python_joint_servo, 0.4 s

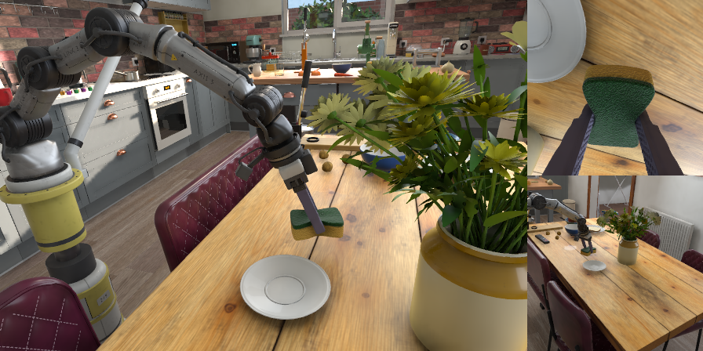R joints -1 50 15 56 11 38 -26, 669 35 71, 35 13 -93, -33 94 0, 44. Camera 758 -487 389, -32 87 -39, 95 32 -6
arm.servo_j([-0.009, 0.876, 0.261, 0.983, 0.199, 0.664, -0.461])
arm.gripper.move(0.044)

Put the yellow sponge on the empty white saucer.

arm.servo_j([0.156, 0.819, 0.304, 1.038, 0.290, 0.660, -0.691])
arm.gripper.move(0.042)
